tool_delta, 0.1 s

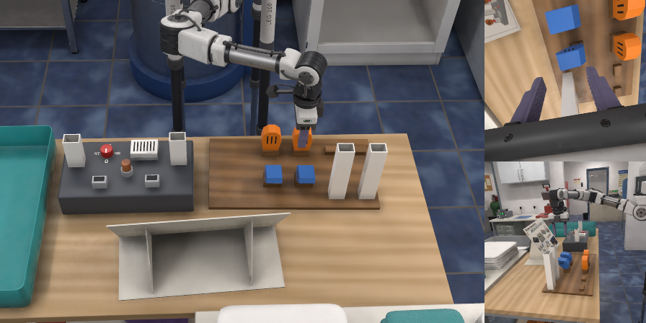R 188 1294 1208, -1 100 0, -3 0 100, 54. Base. Camera 1541, 2 76 65, 100 -3 0

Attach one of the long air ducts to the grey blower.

R441491497501499500500 B500500500
